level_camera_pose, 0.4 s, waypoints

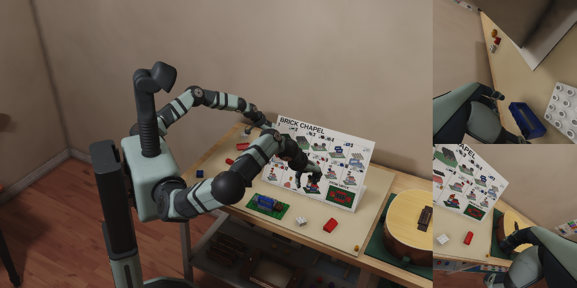R 280 1002 1174, 0 100 -1, 91 1 42, 45, tips 12 10 104, 19 68 105, 5 68 105, -8 34 55. L 234 1265 1815, 7 95 31, -97 0 23, 54, tips 13 6 104, 13 -85 105, 5 -36 62, -8 -34 55. Base. Camera 1335, -1 58 81, 100 2 0
R570750544500600499591501542045t500500500i500500500m500500500r500500500 L558816704507595531403500523054t500500500i500500500m500500500r500500500 B500500500

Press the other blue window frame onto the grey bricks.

Ri500501500m500501500r500500499 L560822705507595530403500524054i500499500m500500499
